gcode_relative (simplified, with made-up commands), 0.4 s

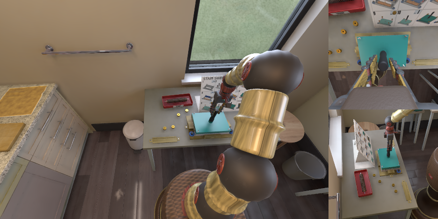R 487 -314 197, 0 0 -100, -20 -98 0, 38. Base. Camera 49 168 951, 58 -16 -80, -27 -96 0

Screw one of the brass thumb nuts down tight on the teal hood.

G91 G1 X-0.5 Y1.6 Z40.4 A0.1 B0.1 C0.0 S41.7
